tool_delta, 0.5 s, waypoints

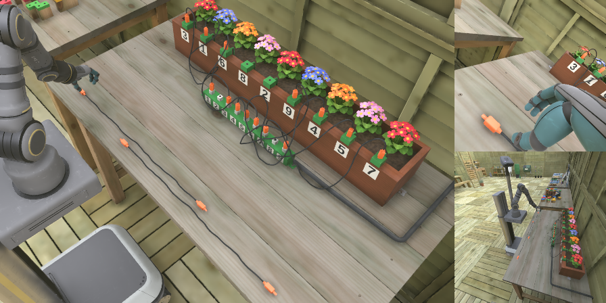R -481 973 1032, -10 98 17, 68 -6 73, 39, tips 12 14 104, 18 65 106, 3 65 105. Base. Camera 1035, 0 79 61, 100 0 0

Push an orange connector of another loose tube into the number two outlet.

R504490520505514508501t500500500i500501500m500500500 B500500500
